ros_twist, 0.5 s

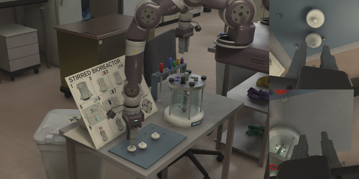R 488 -172 270, 0 0 -100, 0 -100 0, 27. L 333 411 71, 1 1 -100, -86 51 0, 29. Base. Camera -426 1274 782, 60 -69 -40, -76 -65 0

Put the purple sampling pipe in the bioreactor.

right_twist: {linear: {x: 0.124, y: -0.185, z: -0.046}, angular: {x: 0.00, y: 0.00, z: 0.00}}
right_gripper: {position: 0.027}
left_twist: {linear: {x: 0.000, y: 0.000, z: 0.000}, angular: {x: 0.00, y: 0.00, z: 0.00}}
left_gripper: {position: 0.029}
cmd_vel: {linear: {x: 0.000, y: 0.000}, angular: {z: 0.000}}
